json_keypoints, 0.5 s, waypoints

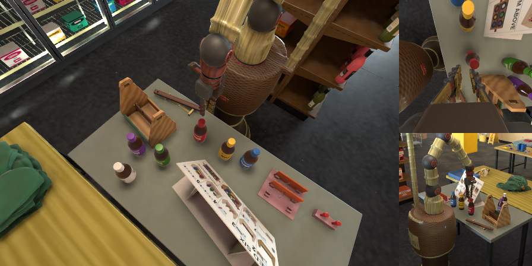R 437 28 215, -1 -1 -100, 100 -9 -1, 22. Base. Camera 795 222 812, -39 -22 -89, -60 79 6
{"arm": {"points": [437.7, 29.2, 334.6, 416.0, 30.2, 214.7, 457.9, 26.5, 214.4]}, "base": [0.0, 0.0, 0.000]}

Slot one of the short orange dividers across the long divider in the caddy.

{"arm": {"points": [421.2, 226.2, 344.8, 399.0, 227.7, 225.0, 440.9, 225.7, 224.6]}, "base": [0.0, -0.1, 0.000]}
